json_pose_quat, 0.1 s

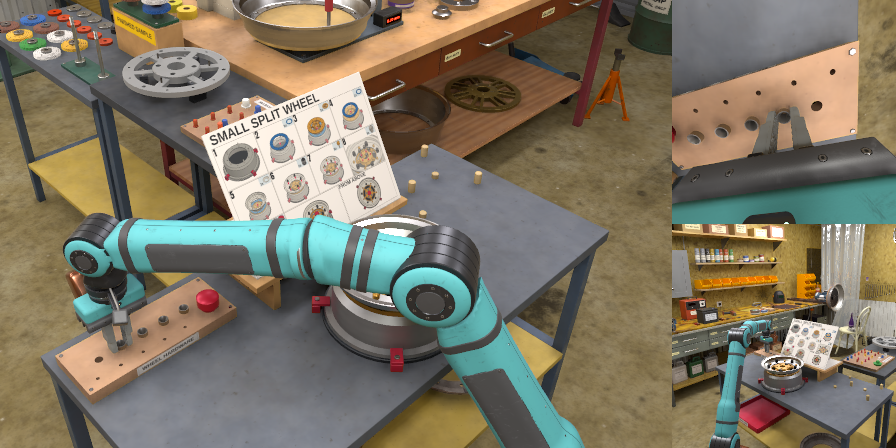R 617 637 13, 0 0 -100, -24 97 0, 18. Base. Camera -378 736 986, 70 -38 -60, -46 -89 2
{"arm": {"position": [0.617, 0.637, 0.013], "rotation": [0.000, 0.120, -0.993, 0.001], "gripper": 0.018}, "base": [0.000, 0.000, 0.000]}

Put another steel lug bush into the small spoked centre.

{"arm": {"position": [0.617, 0.636, 0.041], "gripper": 0.012}}
